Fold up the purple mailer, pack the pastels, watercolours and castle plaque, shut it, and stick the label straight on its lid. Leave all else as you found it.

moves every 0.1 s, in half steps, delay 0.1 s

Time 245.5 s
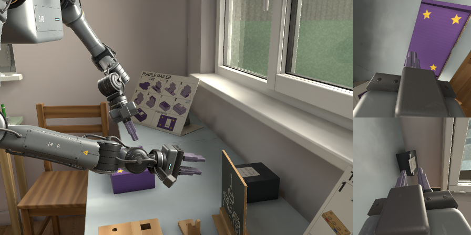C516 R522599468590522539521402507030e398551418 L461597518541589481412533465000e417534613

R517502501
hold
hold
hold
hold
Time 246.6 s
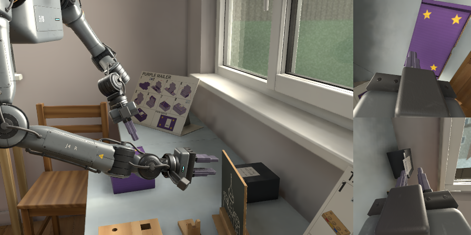C516 R527599468591517537516402506030e399551420 L461597518541589481412532465000e417534613

R559558512500510500500
R569540517
R557516512
R534506501
R515504501
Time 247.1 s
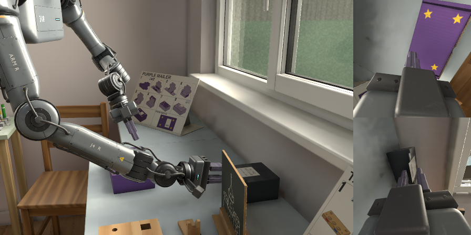C516 R540608471593517533516401505026e416550432 L462597519541589481412533465000e417534613

R505502503
hold
hold
R499500498500500500474
hold
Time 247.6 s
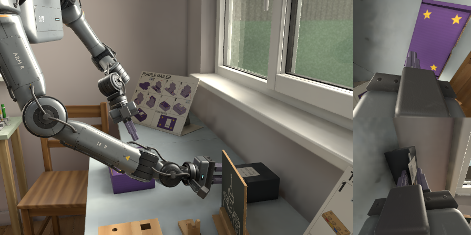C516 R542608471593517533516402506026e417549433 L462597518541589481412532465000e417534613

hold
hold
hold
hold
hold
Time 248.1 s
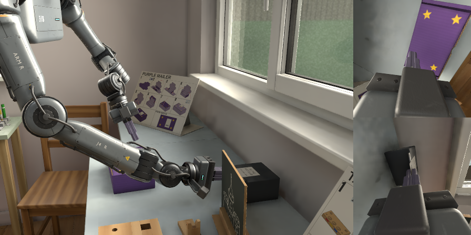C516 R542608471593517533516401505000e417549432 L461597518541589481412532465000e417534613

hold
R496490499
R487474500
R461456503
R437446507500498500500e416514463
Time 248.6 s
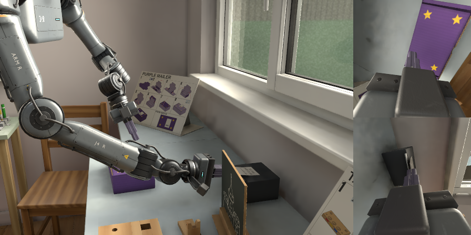C516 R540604471593517533516401505000e410551428 L462597518541589481412532465000e417534613

R417462517500496500500e410510471
R408484529500496500500
R403496537500496500500
R403500537
R405502536500498500500
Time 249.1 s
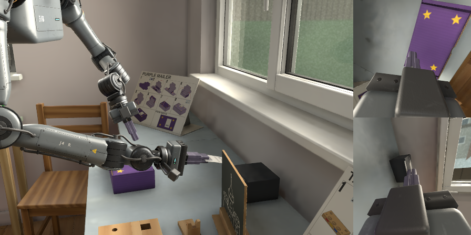C516 R516597478592518536517402506000e387552423 L462597518541589481412532465000e417534613

R405502536502496499500
R405500536501496497500
R402500535499496498500
R404500534
R405502536500496500500
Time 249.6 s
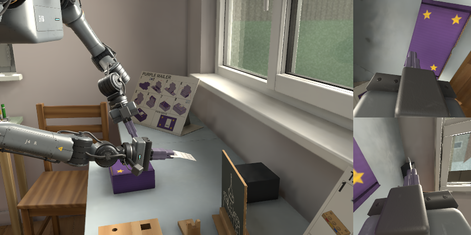C516 R492597486591518538516402507000e372550422 L462597518541589481412532465000e417534613

R405502536
R404502534500498500500
R403500537500496500500e440478510
R405502536
R410510534502496499500
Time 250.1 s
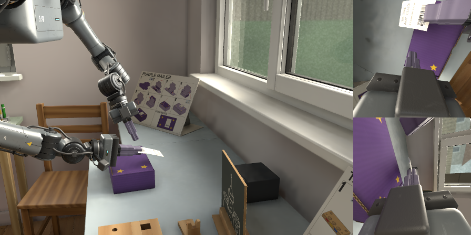C516 R462597497589518541516402508000e352543423 L461597518541589481412532465000e417534613

R422518531
R453514518
hold
R500500500
hold
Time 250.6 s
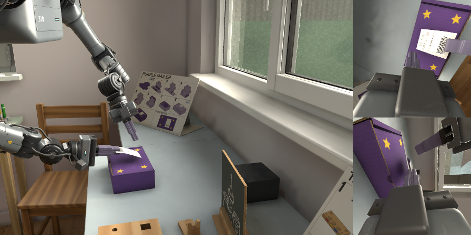C516 R448600502589517542516402507000e347541425 L461597518541589481412532465000e417534613

R500504500 L502502493
R500520500500504500500 L513512458
R500534500500508500500 L525524424
R501532497 L523538429
R501522497500502500516 L513550456e542500461
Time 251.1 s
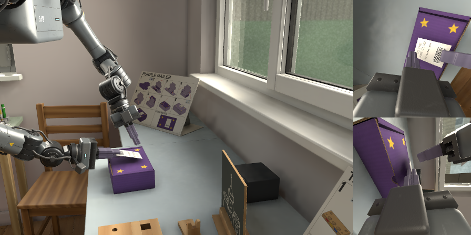C516 R448605502590517539516402506000e348543429 L465601508541589481412532465000e422539602

R501510502 L505548484
L501536497
R500496500 L498518501
R498494501498500501500
R497494499 L498510501
